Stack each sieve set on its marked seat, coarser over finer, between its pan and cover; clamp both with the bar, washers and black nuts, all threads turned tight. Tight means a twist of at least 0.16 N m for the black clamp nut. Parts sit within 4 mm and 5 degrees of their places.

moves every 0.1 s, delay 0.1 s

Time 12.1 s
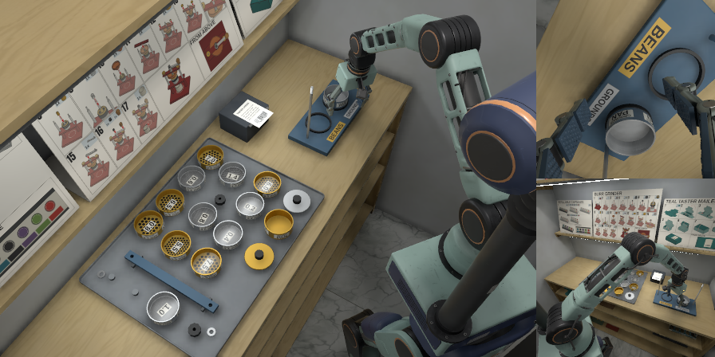C554 R559787528493599515406499465091e590666455

R482499448497498498500
R480499449497498498500
R479499449496498499500
R479499450496498499500
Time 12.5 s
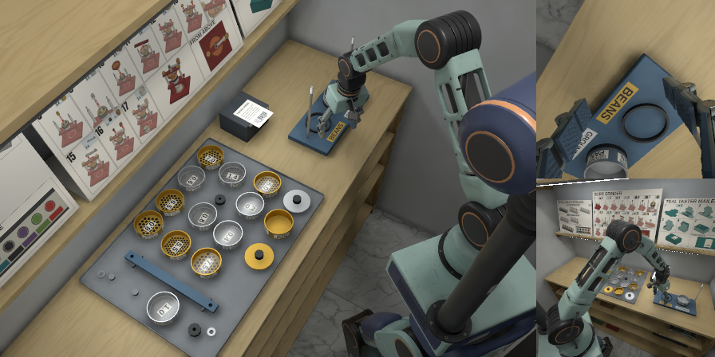C554 R550787505495599512407500462091e585656444

R478499450497498499500
R477499449497498499500
R477499450496498499500
R477500450497498499500
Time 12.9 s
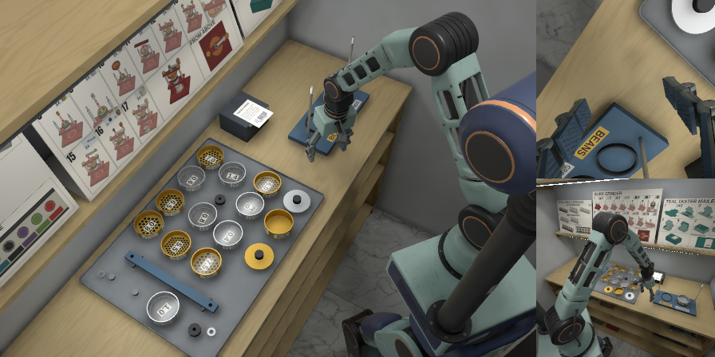C554 R541786483496600507409499460091e579650434

R477500450497498498500
R477500450497498498500
R477500451497498499500
R478501452498498500500
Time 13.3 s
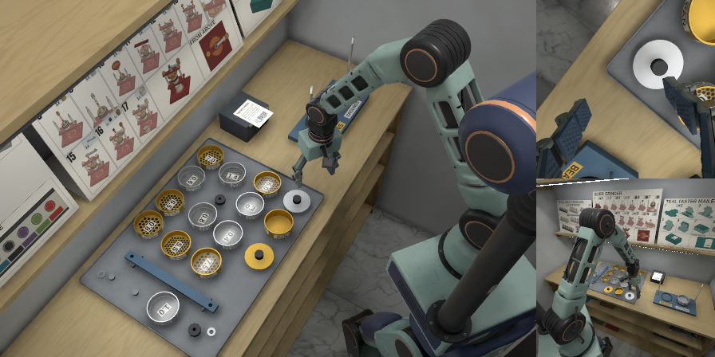C554 R531786461498600504410500457091e573647425

R480502457498498500500
R481502462498499499500
R485503468
R488504474499499500500
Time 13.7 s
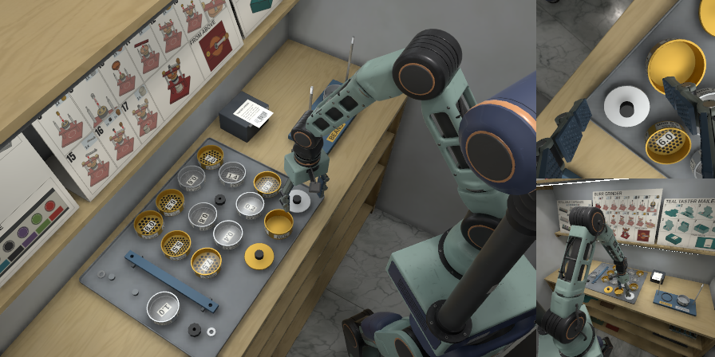C554 R523787442499600501411500455091e568646416

R492505481
R494505488
R497503494
hold
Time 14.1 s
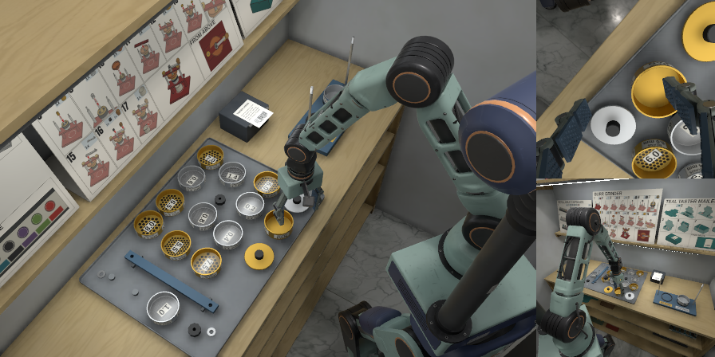C554 R520789435499600501411500454091e564647412

hold
hold
B501502500
B504509500
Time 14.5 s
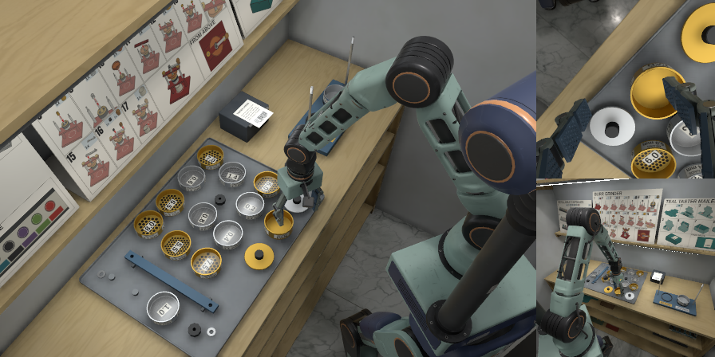C554 R519789435499600501411500454091e564647413

B509518500
B511523500
B511522500
B508517500
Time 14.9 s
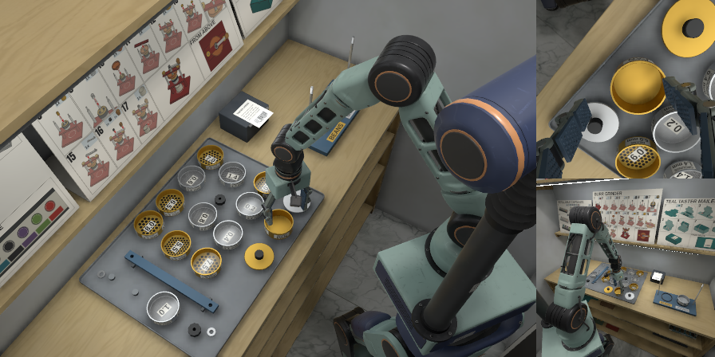C554 R511789435499600501411499455091e557647413

R501500500
hold
hold
hold
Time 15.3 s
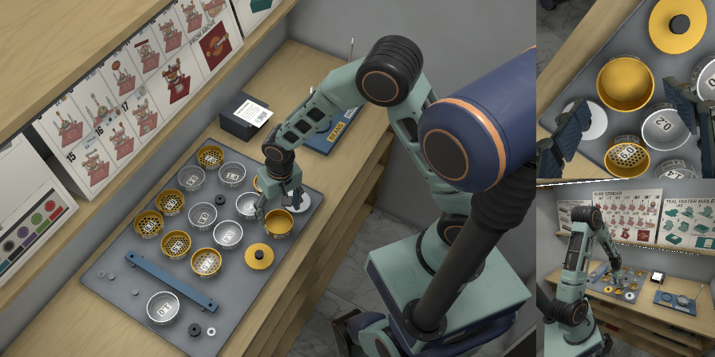C554 R508789435499600501411500454091e552647413

hold
hold
R500505500
R500512499
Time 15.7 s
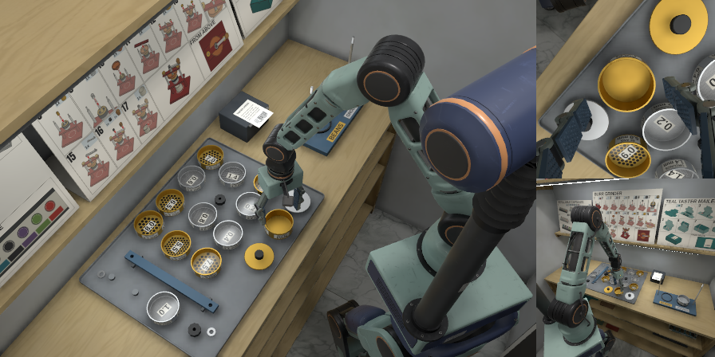C554 R508789435499600501411499454091e553647413

R499518499
R499520499
R500519500
R500517500
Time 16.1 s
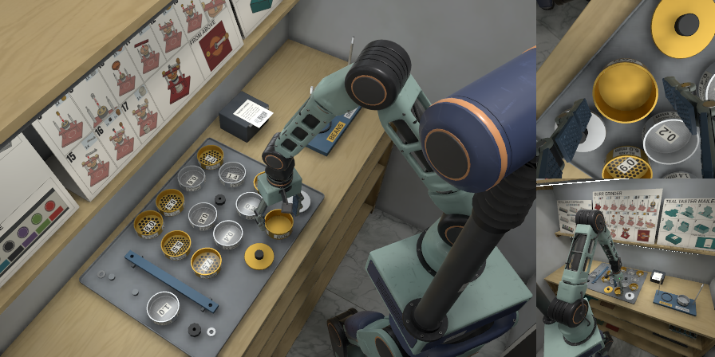C554 R507797435499600500411500455091e548651415

R500513500
R500509500
R500505500
hold
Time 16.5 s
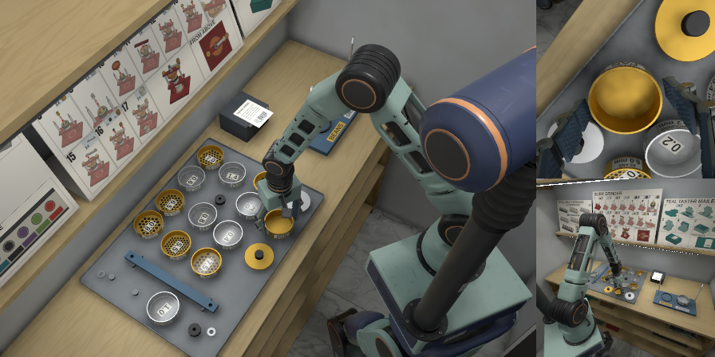C554 R507802435499600501411500455091e545655417

hold
R500500500500500500481
hold
hold
hold
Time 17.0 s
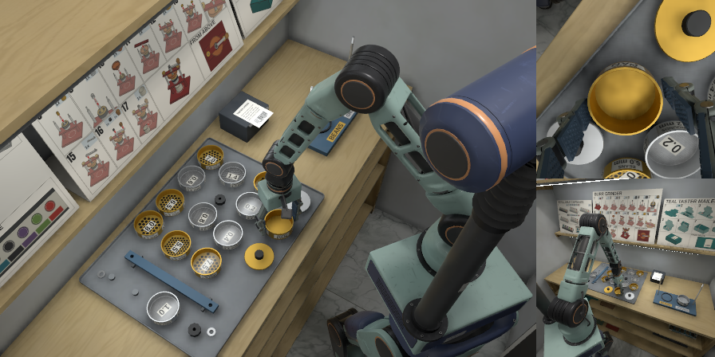C554 R507803435499600501411499455083e544655417

hold
hold
R500500500500500500493
R500500500500500500504
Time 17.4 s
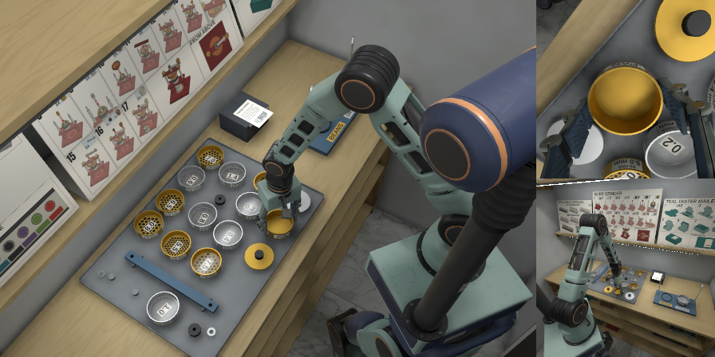C554 R507803435499600501411499455078e544655417

hold
hold
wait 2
R500493500
R501486501
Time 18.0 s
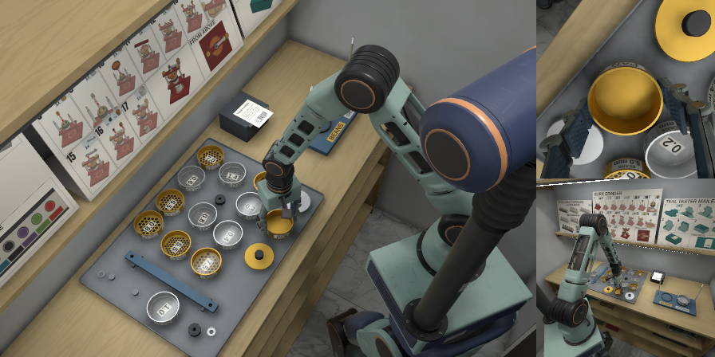C554 R507802435499600501411500455078e544655417

R505479506
R510475512499502500500
R517475523499507500500
R523478531500511500500
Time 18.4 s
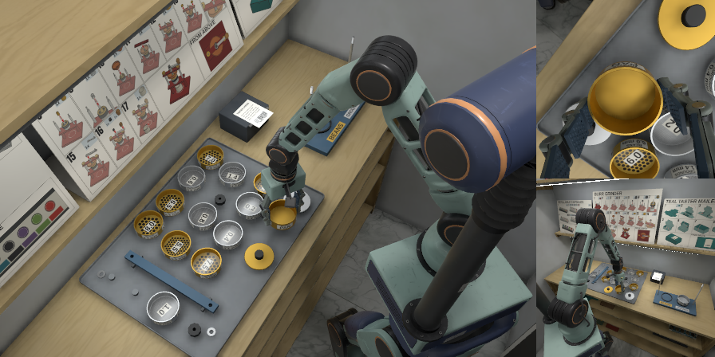C554 R510793439499600500410499457078e551650417

R527482537500515500500
R529485539500518500500
R528489539500518499500
R527491537500518499500
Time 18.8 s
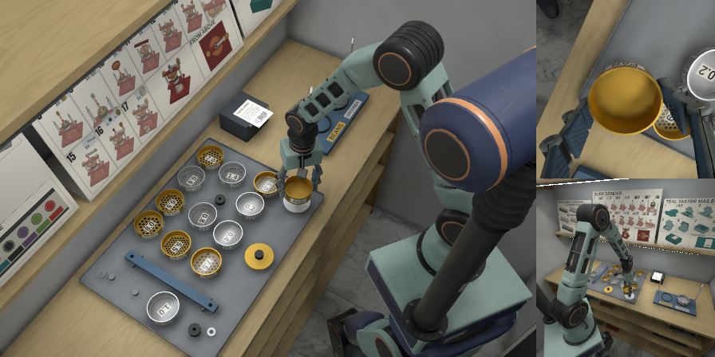C554 R522786455499600500402499479078e560645420

R525492535500518500500
R525493534501518500500
R525494533501518499500
R524495534500519499500
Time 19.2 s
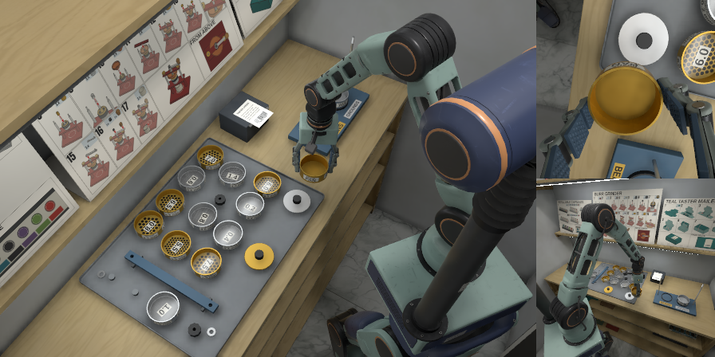C554 R533782471499600500400499506078e566645425

R522495534500519500500
R521495534501518500500
R520494535501518500500
R519494536500518500500
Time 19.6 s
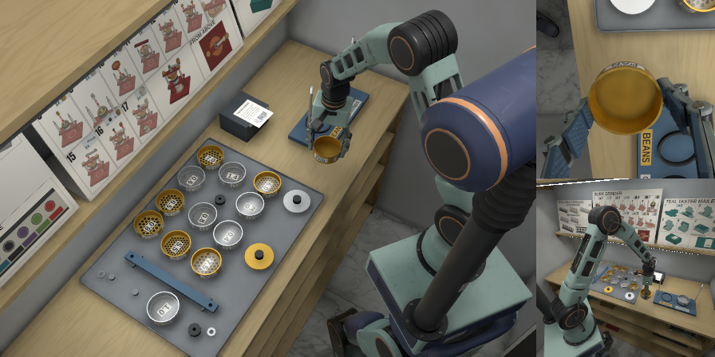C554 R543780486499600500406499534078e568647430

R517495538500518500500
R515495539501518499500
R510496542501518499500
R503496545501518500500
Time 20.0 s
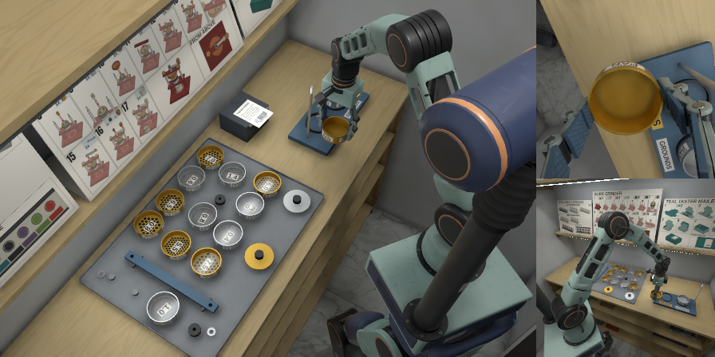C554 R550778503500600500419500559078e569651437

R492499545501518500500
R483502543501517500500
R479510536501514500500
R481516528501511500500
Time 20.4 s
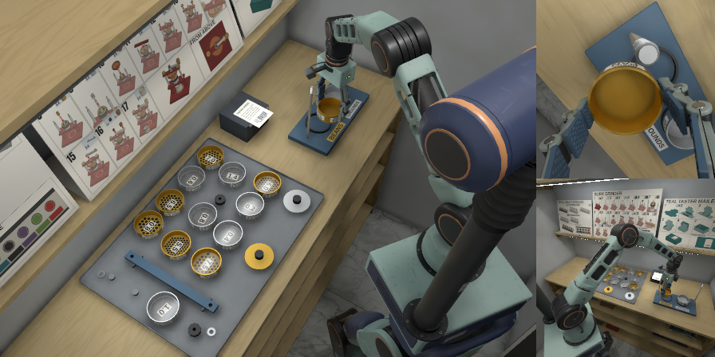C554 R545778522500600500437500578078e565663447

R487520518501507500500
R492521510501504501500
R497518505
R499513502
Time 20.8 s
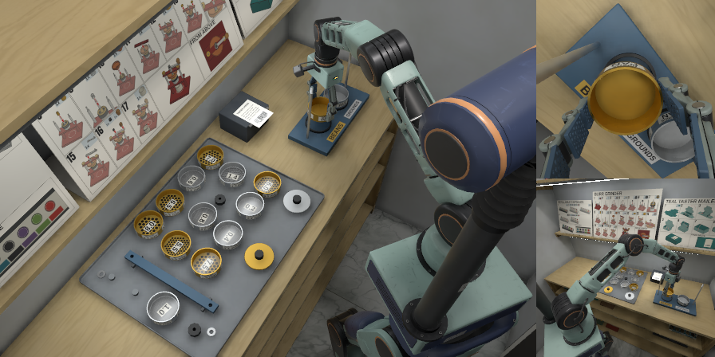C554 R540787529500600500445500584078e561675454

R499506500
hold
hold
hold
R500505501
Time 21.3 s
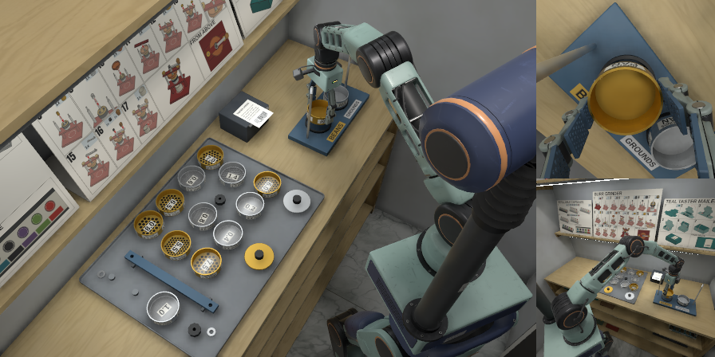C554 R540789529499600500445499584078e560677455

R500511501
R499515501
R499514501
R500511501
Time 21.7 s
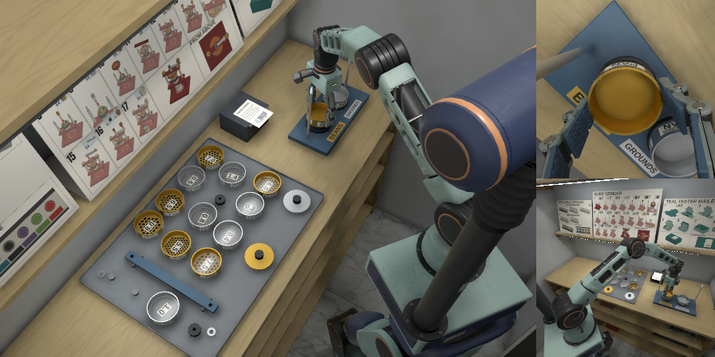C554 R540793529500600500445500584078e560680456

R500508500
R500504500
R500502500500500500512
hold
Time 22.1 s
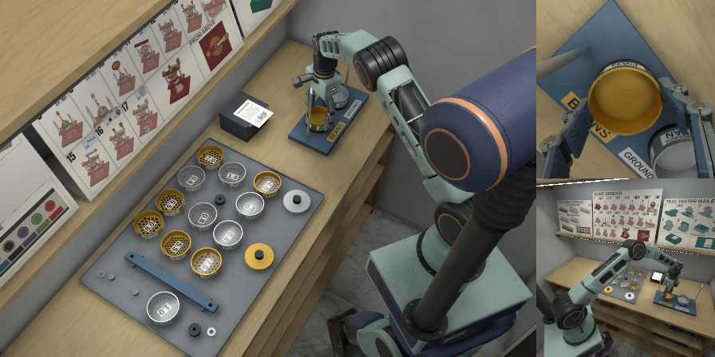C554 R540797529499600500445500584078e560682457

hold
hold
hold
hold
R500493500
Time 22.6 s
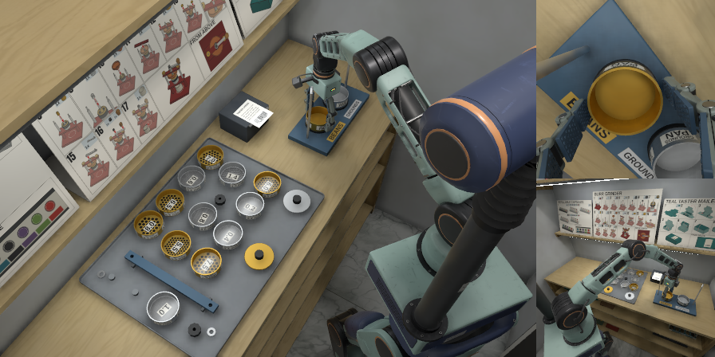C554 R540798530499600500445500584090e560682457

R500483500
R500473498
R498467496500499499500
R495467492500492499500
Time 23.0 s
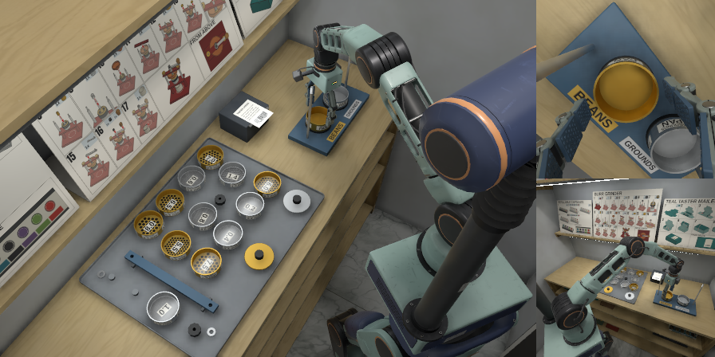C554 R540789529499600500445499583090e560678455

R492471488500485499500
R490477485500482499500
R488482481501481499500
R487487480501480499500
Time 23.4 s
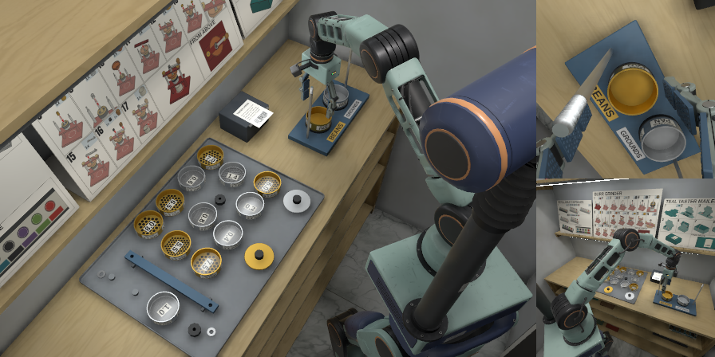C554 R536777523501600501428499569090e561669449

R488491480500480499500
R488494481500481499500
R488496481501481500500
R488497481501481500500
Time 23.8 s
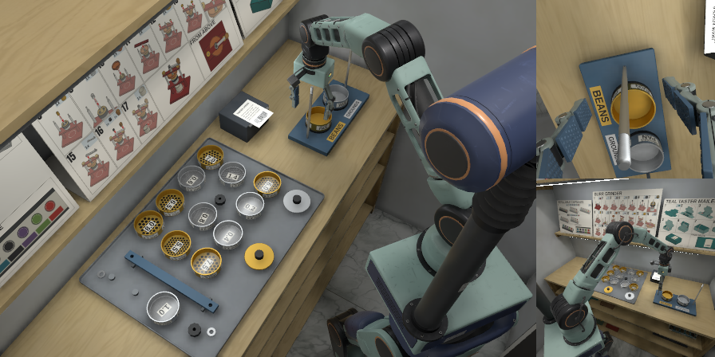C554 R531774515501600504411499545090e560662443

R488499481501481499500
R488500482501481499500
R488500482501481500500
R489500483500481500500
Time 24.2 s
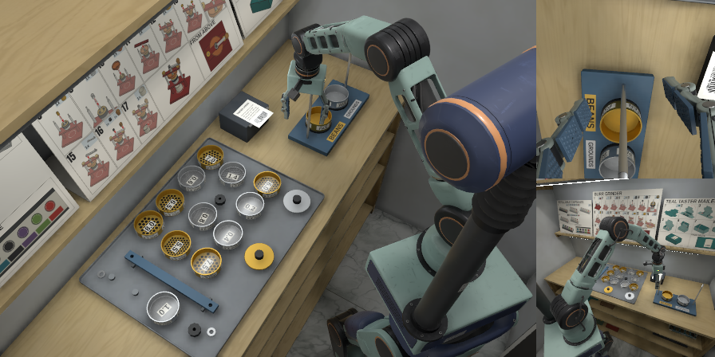C554 R526773506501600506402499517090e561657438

R489501483500480500500
R488501483501480500500
R489501484501481500500
R489502484501481500500
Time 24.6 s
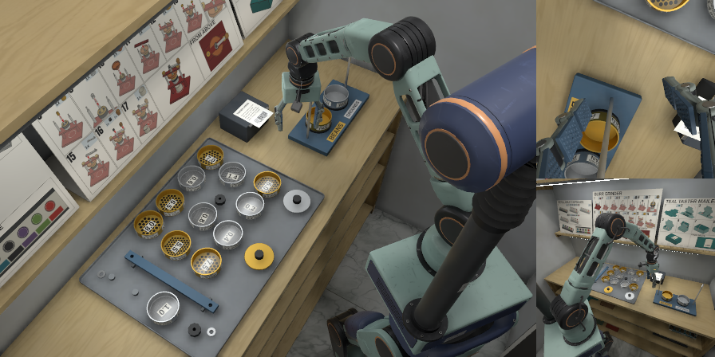C554 R521773499499600508401500487090e561654435

R490503484501481501500
R489503484501481501500
R489502484501481500500
R489503484501481500500
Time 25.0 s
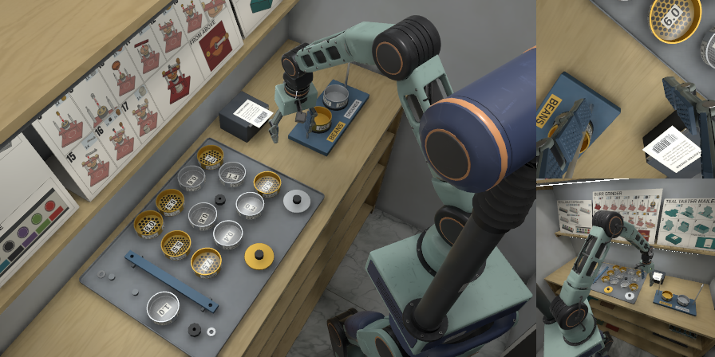C554 R516775492496600509409500459090e563651433

R489504484500481501500
R489504484500481501500
R489504484501481501500
R489505484501481501500
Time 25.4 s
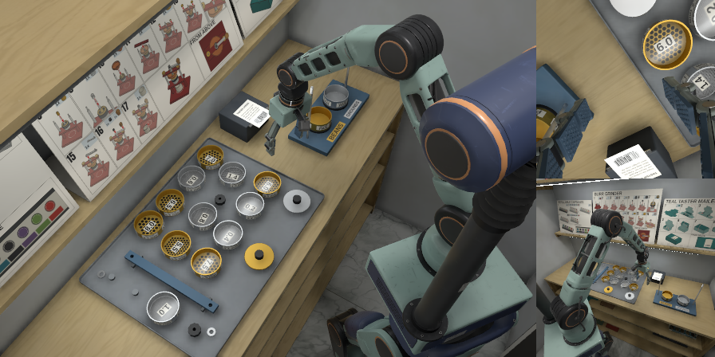C554 R511776485492599509424500435090e563650432

R489505484500480501500
R489505484500480501500
R488506484501481501500
R488507483501481501500
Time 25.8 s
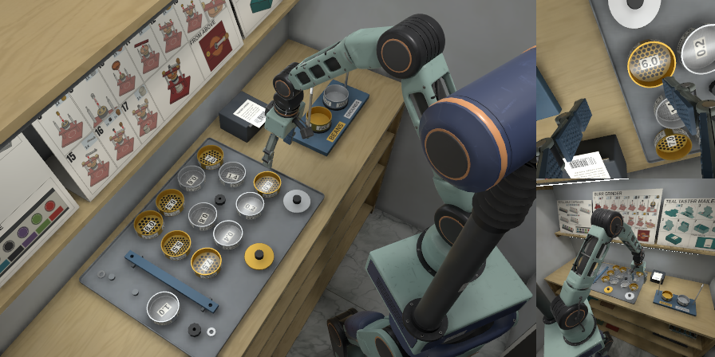C554 R506778478489599507447500415090e564650432

R488507483500481501500
R488508483500481502500
R488509483500481502500
R487509482500481501500
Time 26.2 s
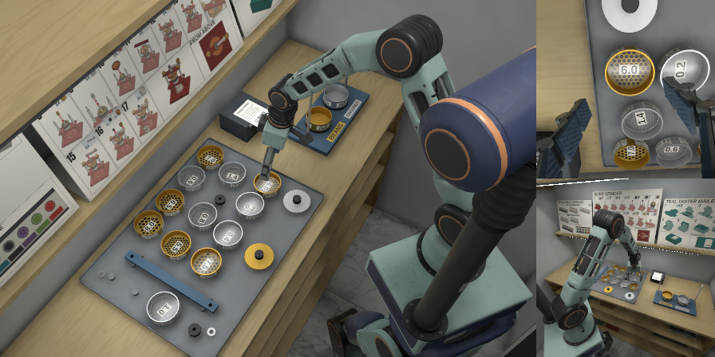C554 R501782470485599504474500403090e564651434

R486509482500481501500
R486511481500481501500
R486512480499481501500
R486511481499483501500
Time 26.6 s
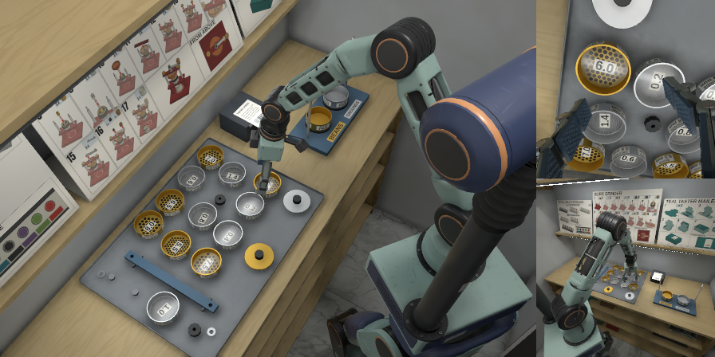C554 R495786462484599500503501400090e562654436

R487512482500485501500
R488512483500488501500
R489512485500492501500
R492511490500496501500
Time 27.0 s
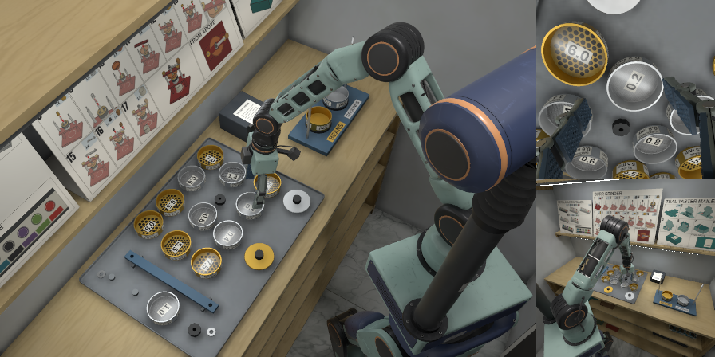C554 R490791454483598496524500403090e559658439

R495511493
R498506497
R499502498
hold
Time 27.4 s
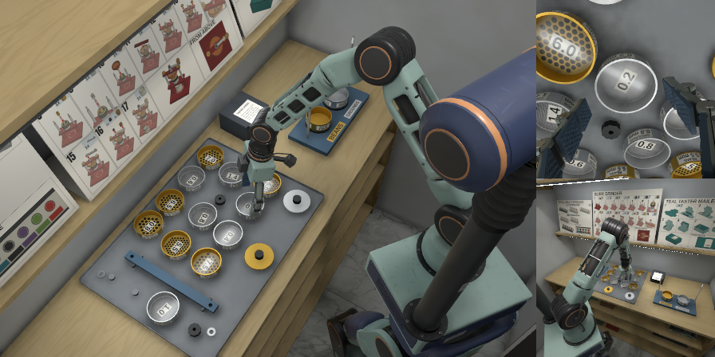C554 R488795452482598496526501403090e556661439

R500500500
R500501501
R500506500
R500511499
R500515499
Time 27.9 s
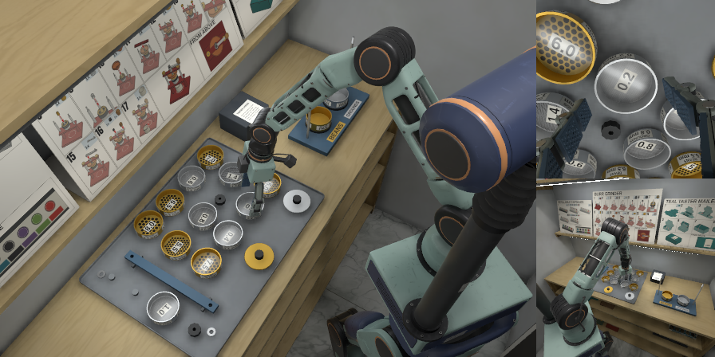C554 R488796451482598496526501403090e555661439

R500515500
R501513500
R501509500
R500506499
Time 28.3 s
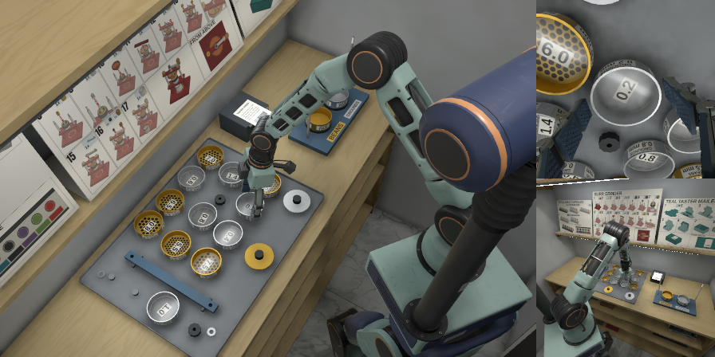C554 R488802451482598496526500403090e553665440

hold
hold
R500500500500500500482
hold
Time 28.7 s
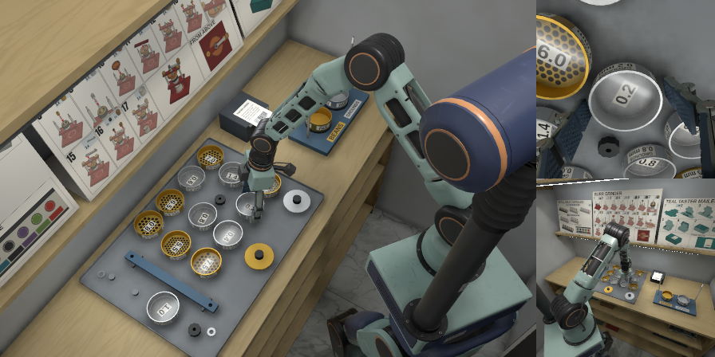C554 R488804451482598496526501403090e552666441

hold
hold
hold
hold
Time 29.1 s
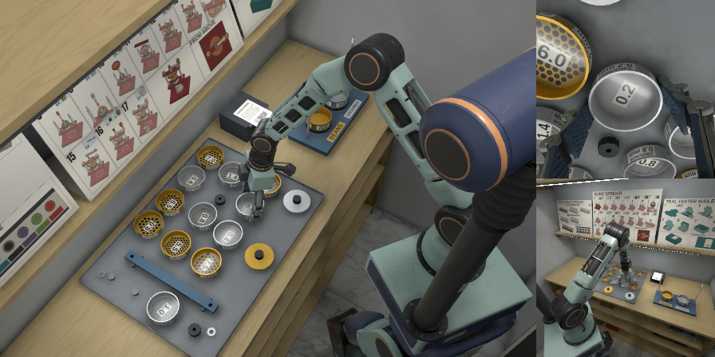C554 R488804451482598496526500403079e552666441

R500500500500500500492
hold
hold
hold
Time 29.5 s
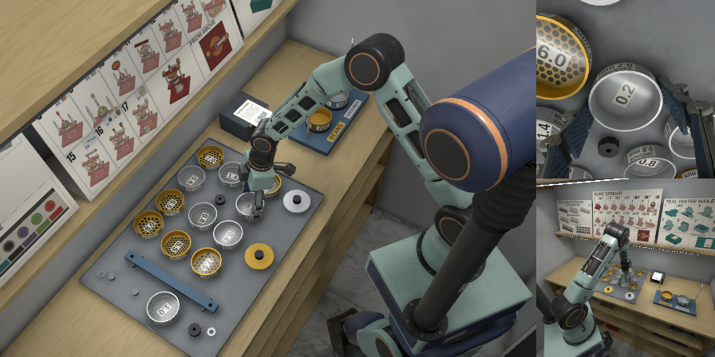C554 R488804451482598496526500403079e552666441

hold
R500493500
R500485500
R501475501500501500500
R502469502500502500500
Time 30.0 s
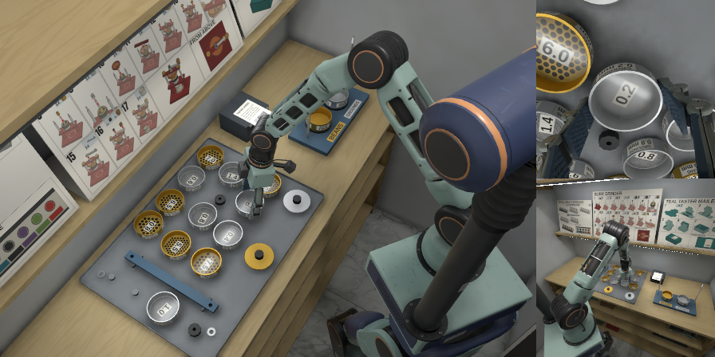C554 R488799451482598496526500403079e553664440

R504460504500505500500
R507455506499508499500
R512452511499511499500
R517453516500513500500
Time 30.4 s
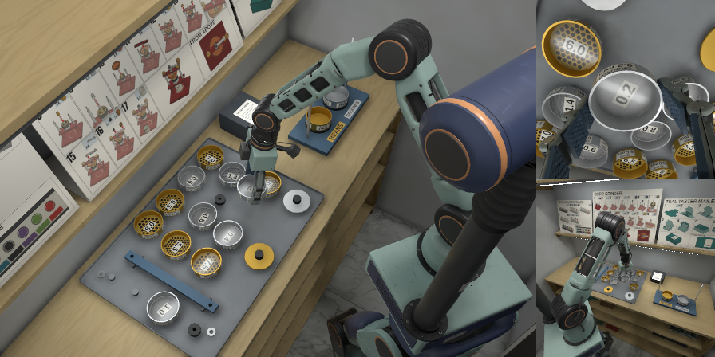C554 R490782453482598497516500401079e561654435

R524459522500515500500
R530466527500515500500
R535477532499516500500
R538484535500517500500
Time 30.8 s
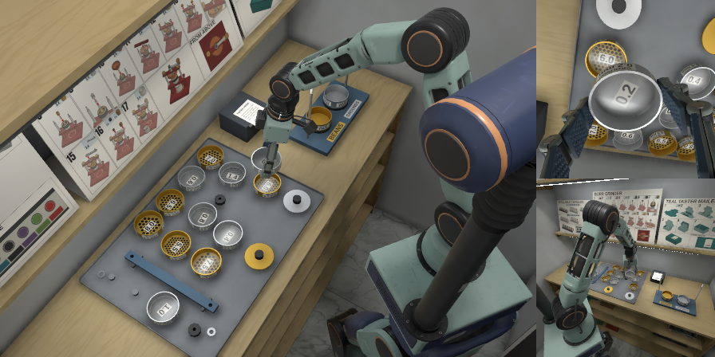C554 R501765464481598501494500400079e573644429

R540492535500517499500
R540499535500518499500
R539504536500518500500
R539507536500518500500
